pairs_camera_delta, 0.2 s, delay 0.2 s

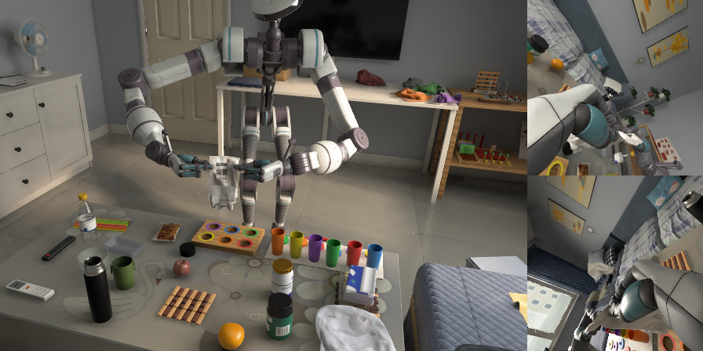R -211 -33 1539, 100 5 -1, -4 56 -83, 0, tips 20 48 154, 25 64 155, 9 56 79. L -94 -32 1545, -98 -13 12, 18 -54 82, 0, tips 14 -51 152, 26 -64 155, 9 -56 79. Camera 967, 3 -91 -41

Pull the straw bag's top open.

R: position x=+0 y=-1 z=+1 rotation rx=-0.2 ry=+4.2 rz=+2.9 grip=+1 thumb thumb_x=+6 thumb_y=+38 thumb_z=-18 index index_x=+7 index_y=-36 index_z=-19 middle middle_x=+0 middle_y=+0 middle_z=+0 | L: position x=+1 y=-2 z=+2 rotation rx=+0.1 ry=-6.6 rz=-4.6 thumb thumb_x=+11 thumb_y=-32 thumb_z=-14 index index_x=+6 index_y=+33 index_z=-18 middle middle_x=+0 middle_y=+0 middle_z=+0
